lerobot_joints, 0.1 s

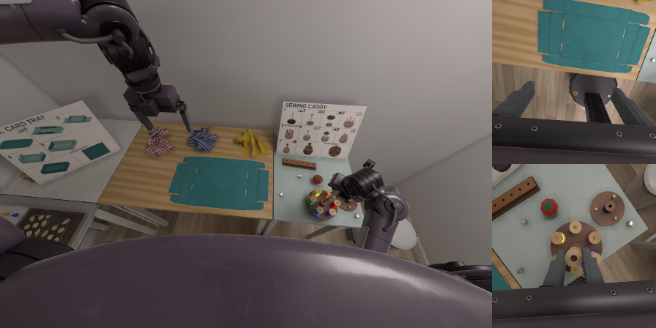R joints -13 -2 29 121 -57 -87 63, 391 -351 212, 29 -19 -94, -55 -83 0, 23. L joints 139 45 -131 108 -77 30 145, 462 249 463, 0 0 -100, 0 -100 0, 110. Torso joints 876. Base. Camera 123 4 822, 52 2 -85, 5 -100 0
{"right_j1.pos": -13.1, "right_j2.pos": -2.5, "right_j3.pos": 29.0, "right_j4.pos": 121.1, "right_j5.pos": -57.4, "right_j6.pos": -87.0, "right_j7.pos": 63.2, "right_grip.pos": 21, "left_j1.pos": 138.7, "left_j2.pos": 44.7, "left_j3.pos": -131.1, "left_j4.pos": 108.3, "left_j5.pos": -76.6, "left_j6.pos": 29.7, "left_j7.pos": 144.9, "left_grip.pos": 100, "t1.pos": 875.7, "forward.pos": 0.0, "left.pos": 0.0, "turn_left.pos": 0.0}

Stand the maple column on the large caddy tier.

{"right_j1.pos": -14.7, "right_j2.pos": 0.5, "right_j3.pos": 26.9, "right_j4.pos": 120.1, "right_j5.pos": -56.2, "right_j6.pos": -84.8, "right_j7.pos": 65.5, "right_grip.pos": 0, "left_j1.pos": 138.7, "left_j2.pos": 44.7, "left_j3.pos": -131.1, "left_j4.pos": 108.3, "left_j5.pos": -76.6, "left_j6.pos": 29.7, "left_j7.pos": 144.9, "left_grip.pos": 100, "t1.pos": 875.7, "forward.pos": 0.0, "left.pos": -0.1, "turn_left.pos": 0.0}
